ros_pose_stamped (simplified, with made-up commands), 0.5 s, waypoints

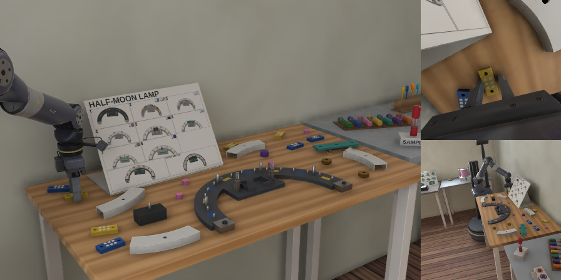R 482 323 14, 0 -1 -100, -19 -98 1, 34. Base. Camera 15 -953 612, 56 76 -32, 80 -59 -1
pose: {position: {x: 0.4821, y: 0.3235, z: 0.0138}, orientation: {x: 0.995, y: -0.096, z: -0.001, w: 0.003}}
gripper: {position: 0.0337}
base: {forward: 0.0000, left: 0.0000, turn_left: 0.000}

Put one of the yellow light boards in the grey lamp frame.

pose: {position: {x: 0.4817, y: 0.3240, z: 0.0140}, orientation: {x: 0.995, y: -0.096, z: 0.002, w: 0.000}}
gripper: {position: 0.0225}
